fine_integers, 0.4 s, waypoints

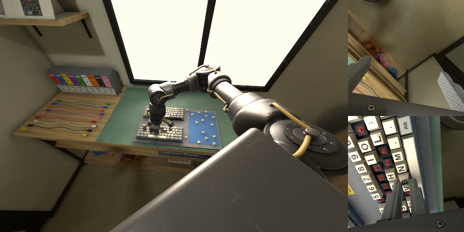R 500 -154 839, 9 12 -99, -79 62 1, 13. L 432 450 1195, 0 0 -100, 0 100 0, 110. Head -33 50. Camera 115 -41 1456, 54 -35 -77, -54 -84 0
50045,-15414,83950,-13146,27045,1104,1297,43171,45029,119484,5,-31414,7,11000,-5691,8741

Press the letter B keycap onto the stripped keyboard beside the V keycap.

50105,-15474,83489,-13076,27058,1152,2797,43174,45014,119489,20,-31413,6,11000,-5683,8740
